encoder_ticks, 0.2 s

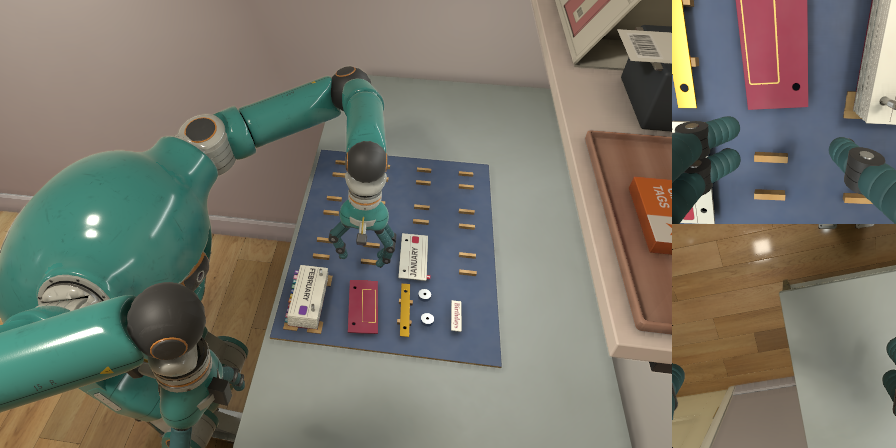R joints 46 134 9 106 137 -99 -59, 371 -346 1072, 0 0 -100, 0 100 0, 126, tips 0 -75 146, 12 74 147, -12 74 147. L joints 120 68 -68 115 -75 96 -97, 455 140 908, 0 -1 -100, -99 -13 0, 57, tips 0 38 146, 12 -36 147, -12 -36 146. Torso joints 336. Base. Camera 615 -611 1754, -19 68 -70, 96 27 0
2571,3572,2151,3255,3606,922,1375,126,0,-75,146,12,74,147,-12,74,147,3418,2823,1279,3355,1192,3137,942,57,0,38,146,12,-36,147,-12,-36,146,336,0,0,2048

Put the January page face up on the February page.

2571,3573,2152,3255,3606,922,1374,126,0,-75,146,12,74,147,-12,74,147,3388,2855,1280,3264,1163,3150,812,58,0,38,146,12,-37,147,-12,-37,146,336,0,0,2048
